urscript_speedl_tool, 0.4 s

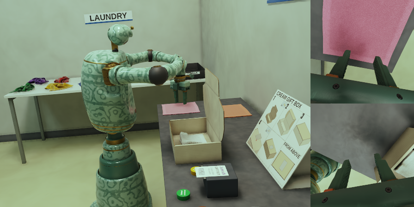R 109 477 1679, -1 100 0, 71 1 -70, 50. L 121 510 2106, -1 100 -1, -100 -1 -2, 49. Base. Camera 638, -2 27 96, 100 8 0

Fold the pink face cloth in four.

speedl(in_tool([0.171, -0.148, 0.013, -0.02, -0.03, -0.66]), a=5) # right
rq_move(139) # right
speedl(in_tool([-0.041, -0.005, 0.006, 0.00, 0.00, 0.00]), a=5) # left
rq_move(141) # left
set_base([0.000, 0.000, 0.000])
